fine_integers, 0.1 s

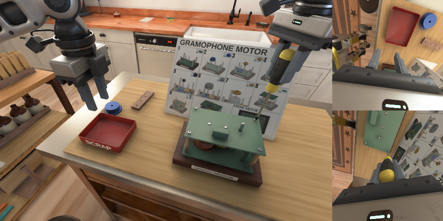R 509 -120 287, 0 0 -100, 83 56 0, 29. L 360 284 223, 0 0 -100, 100 2 0, 38. Base. Head 18 41. Camera 120 26 456, 72 24 -66, 31 -95 0
50947,-12022,28715,14748,27688,13,2886,36007,28415,22346,21978,22367,-10,3841,0,0,0,3175,7153

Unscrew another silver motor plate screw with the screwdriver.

50892,-12145,28515,7093,30623,-67,1892,36044,28405,22322,21982,22374,-18,3841,1,2,3,3178,7149
